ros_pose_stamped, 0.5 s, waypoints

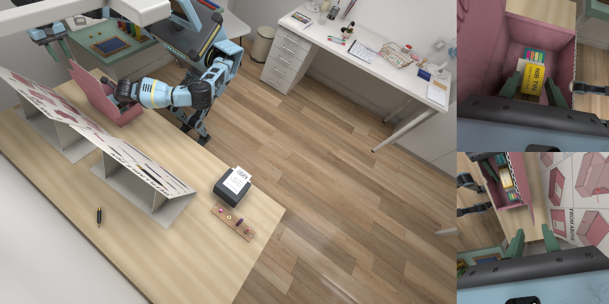R 647 -184 248, -1 7 -100, 100 0 -1, 36. L 574 -35 50, -2 -64 -77, -100 2 1, 52. Base. Camera 936 752 878, -51 -20 -84, -58 79 17
right_pose: {position: {x: 0.6465, y: -0.1840, z: 0.2477}, orientation: {x: -0.707, y: -0.706, z: -0.022, w: 0.027}}
right_gripper: {position: 0.0361}
left_pose: {position: {x: 0.5739, y: -0.0352, z: 0.0503}, orientation: {x: 0.661, y: -0.670, z: 0.234, w: 0.245}}
left_gripper: {position: 0.0519}
base: {forward: 0.0000, left: 0.0000, turn_left: 0.000}

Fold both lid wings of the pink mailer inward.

right_pose: {position: {x: 0.6463, y: -0.1837, z: 0.2481}, orientation: {x: -0.707, y: -0.706, z: -0.022, w: 0.027}}
left_pose: {position: {x: 0.5729, y: -0.0347, z: 0.0704}, orientation: {x: 0.660, y: -0.670, z: 0.238, w: 0.243}}
base: {forward: 0.0001, left: 0.0000, turn_left: 0.000}
